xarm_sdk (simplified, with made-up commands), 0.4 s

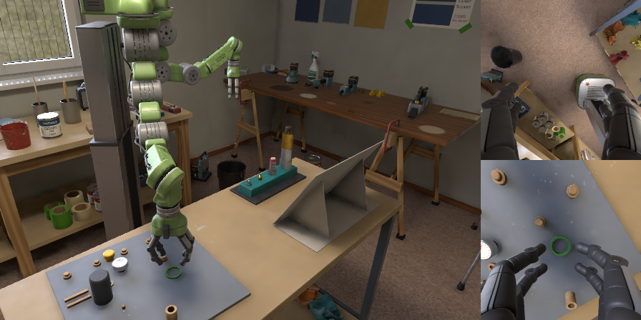R 219 -676 71, 1 0 -100, 100 -5 1, 45, tips 18 -30 147, 18 31 147, -18 31 147, -18 -31 147. L 416 456 233, 0 0 -100, 0 -100 0, 126, tips 18 74 147, 18 -74 147, -18 -74 147, -18 74 147. Base. Camera 360 -1446 751, 5 90 -44, 100 -4 2
right.set_servo_cartesian([219.0, -675.7, 70.7, 179.7, 0.1, 86.9])
right.set_gripper_position(305)
right.move_thumb(18.0, -30.5, 147.0)
right.move_index(18.4, 30.8, 146.9)
right.move_middle(-18.4, 30.6, 146.5)
right.move_ring(-18.4, -30.8, 146.6)
left.set_servo_cartesian([415.6, 455.8, 233.0, 180.0, 0.1, 0.0])
left.set_gripper_position(850)
left.move_thumb(18.4, 74.0, 146.6)
left.move_index(18.4, -74.1, 146.5)
left.move_middle(-18.4, -74.1, 146.5)
left.move_ring(-18.4, 74.1, 146.5)
base.move(0.0, 0.0, 0.0)

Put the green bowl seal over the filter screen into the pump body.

right.set_servo_cartesian([217.9, -675.1, 51.0, 180.3, -0.3, 86.9])
right.set_gripper_position(306)
right.move_index(18.4, 30.9, 146.8)
right.move_middle(-18.4, 30.6, 147.2)
right.move_ring(-18.4, -30.9, 147.4)
left.set_servo_cartesian([415.4, 455.5, 233.2, 180.0, 0.1, 0.0])
base.move(-0.1, 0.0, 0.0)
